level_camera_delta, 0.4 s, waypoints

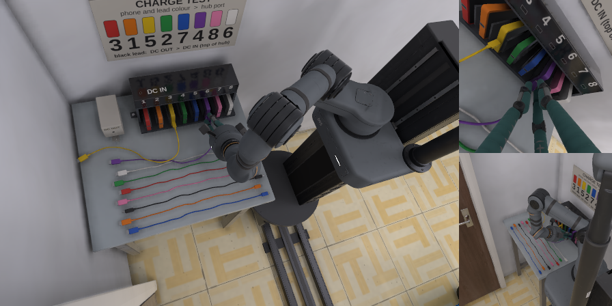R 88 895 501, -26 58 77, -18 -82 55, 15. Base. Camera 960, 16 91 39, 99 -17 0

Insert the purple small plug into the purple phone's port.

R499500505500500500485 B500500500
